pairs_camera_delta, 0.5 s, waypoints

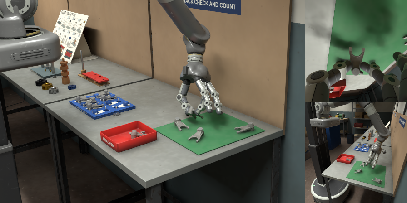R 150 29 1622, -6 99 -12, 74 -4 -67, 19, tips 0 -22 175, 30 95 176, 0 20 178, -30 95 176. Base. Camera 652, -5 -94 -34

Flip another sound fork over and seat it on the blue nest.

position x=+5 y=+5 z=-19 rotation rx=-10.7 ry=-16.9 rz=+4.1 grip=-14 thumb thumb_x=+0 thumb_y=+8 thumb_z=-3 index index_x=+0 index_y=+0 index_z=+0 middle middle_x=+0 middle_y=-12 middle_z=-4 ring ring_x=+0 ring_y=+0 ring_z=+0 | base forward=+0 left=+0 turn_left=+0.0
